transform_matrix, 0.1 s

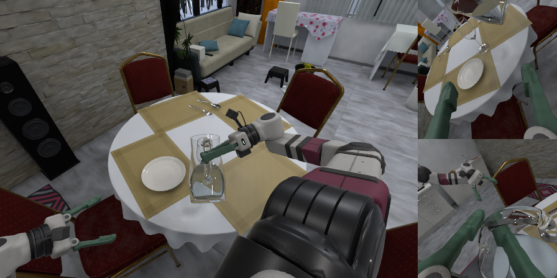R 342 -396 336, 52 82 -26, 55 -55 -63, 11. L 493 -129 230, -17 -88 -44, -87 34 -35, 100. Camera 101 -71 773, 43 -60 -67, -81 -58 0
right matrix: 0.654 0.552 0.517 0.342 -0.184 -0.547 0.817 -0.396 0.734 -0.629 -0.256 0.336; gripper: 0.011
left matrix: -0.455 -0.875 -0.167 0.493 -0.330 0.340 -0.881 -0.129 0.827 -0.345 -0.443 0.230; gripper: 0.100

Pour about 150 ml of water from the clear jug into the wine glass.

right matrix: 0.658 0.549 0.516 0.341 -0.190 -0.542 0.819 -0.396 0.729 -0.637 -0.252 0.340; gripper: 0.000
left matrix: -0.456 -0.875 -0.166 0.492 -0.329 0.339 -0.881 -0.127 0.827 -0.347 -0.442 0.231
